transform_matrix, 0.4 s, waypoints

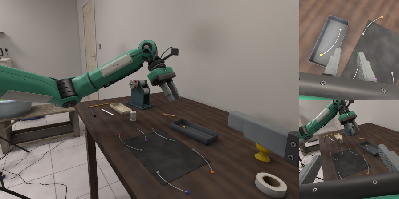R 593 -116 1044, 22 97 -7, 98 -21 4, 110. L 713 277 957, 29 -53 -79, -90 -42 -5, 32. Camera 356 -215 1116, 44 86 -27, 89 -45 4
right matrix: -0.024 0.976 0.216 0.593 0.079 -0.214 0.974 -0.116 0.997 0.040 -0.072 1.044; gripper: 0.110
left matrix: 0.310 -0.905 0.292 0.713 -0.732 -0.424 -0.534 0.277 0.607 -0.048 -0.793 0.957; gripper: 0.032

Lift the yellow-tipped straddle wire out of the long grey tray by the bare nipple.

right matrix: -0.025 0.976 0.216 0.593 0.078 -0.213 0.974 -0.117 0.997 0.041 -0.071 1.044
left matrix: 0.265 -0.957 0.121 0.791 -0.859 -0.291 -0.421 0.202 0.438 0.008 -0.899 0.888
